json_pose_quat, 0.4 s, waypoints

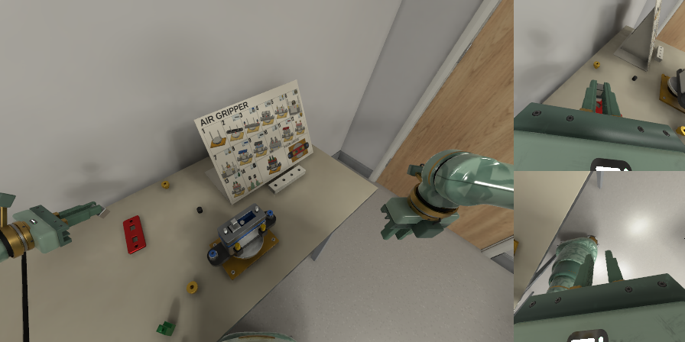R 338 -321 142, 0 0 -100, 1 -100 0, 23. L 406 421 144, 78 -43 -45, -48 -88 0, 11. Base. Head 0 48. Camera 131 0 593, 67 0 -74, 0 -100 0
{"right": {"position": [0.338, -0.321, 0.142], "rotation": [0.001, 1.000, 0.004, 0.001], "gripper": 0.023}, "left": {"position": [0.406, 0.421, 0.144], "rotation": [0.130, 0.825, -0.209, 0.508], "gripper": 0.011}, "base": [0.000, 0.000, 0.000], "head": [-0.001, 0.837]}

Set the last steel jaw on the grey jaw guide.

{"left": {"position": [0.429, 0.265, 0.184], "rotation": [0.200, 0.747, -0.259, 0.579], "gripper": 0.000}}
